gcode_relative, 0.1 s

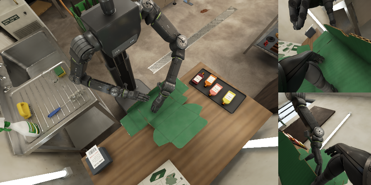R 366 -89 102, 62 40 -67, 57 36 74, 81, tips 13 -13 103, 18 88 105, 4 90 105, -11 90 102, -23 88 85. L 444 -42 14, 5 -2 -100, -5 100 -2, 81, tips 13 9 103, 18 -89 104, 4 -87 106, -11 -90 102, -24 -88 86. Base. Camera 664 -282 945, -38 21 -90, 65 75 -10

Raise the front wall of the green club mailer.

T1 G91 G1 X-5.5 Y-0.1 Z0.6 A0.0 B0.0 C0.0 S71.6
T2 M100 (middle) -0.1 -0.9 -0.4
